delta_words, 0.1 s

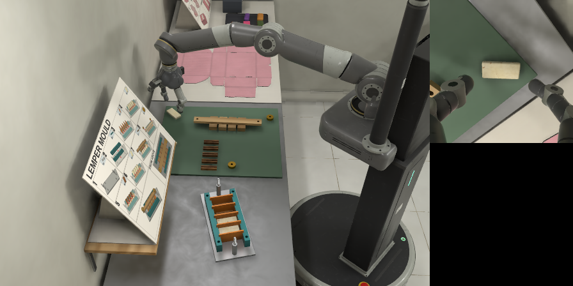R -198 1192 1550, -1 100 2, -64 -2 77, 76, tips 0 -51 176, 30 125 157, 0 49 178, -30 125 157. Base. Camera 1269, -1 68 74, 100 2 0

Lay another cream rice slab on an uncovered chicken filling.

R down 8 open 1t500500500i500500500m500500500r500499501 B500500500
